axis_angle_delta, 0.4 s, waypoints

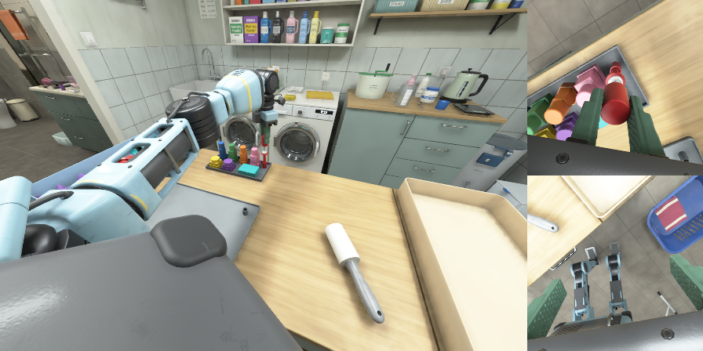R 388 -191 343, 0 0 -100, 0 -100 0, 110. L 624 539 146, 0 0 -100, -28 -96 0, 26. Base. Head 47 38. Camera 178 63 469, 53 58 -62, 73 -68 0

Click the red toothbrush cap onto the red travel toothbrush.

right position: 0.0 0.0 0.0
left position: 0.0 0.0 -1.1; gripper: 0.1
base: 0.0 0.0 0.0
